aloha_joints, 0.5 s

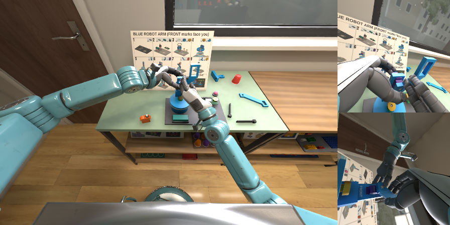R joints 13 15 -26 118 38 3 -77, 549 -76 978, 100 3 2, -3 73 68, 20, tips 15 26 124, 24 61 126, 7 62 125. L joints 77 31 -75 102 41 -34 103, 579 -49 956, -1 -87 -50, -100 1 1, 68, tips 16 -5 124, 24 -89 126, 7 -88 125. Torso joints 230. Base. Camera 174 0 1275, 59 0 -80, 1 -100 0
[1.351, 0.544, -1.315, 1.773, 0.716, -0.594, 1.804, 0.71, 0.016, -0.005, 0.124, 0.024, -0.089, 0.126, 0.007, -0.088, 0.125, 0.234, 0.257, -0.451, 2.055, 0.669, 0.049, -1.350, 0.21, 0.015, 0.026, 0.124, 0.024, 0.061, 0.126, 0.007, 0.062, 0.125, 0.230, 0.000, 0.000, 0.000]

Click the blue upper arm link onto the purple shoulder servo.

[1.378, 0.605, -1.314, 1.806, 0.784, -0.584, 1.770, 0.78, 0.016, -0.002, 0.124, 0.024, -0.092, 0.125, 0.007, -0.092, 0.125, 0.220, 0.257, -0.450, 2.068, 0.664, 0.048, -1.352, 0.06, 0.017, 0.047, 0.119, 0.022, 0.050, 0.123, 0.006, 0.053, 0.122, 0.230, 0.000, 0.000, 0.000]
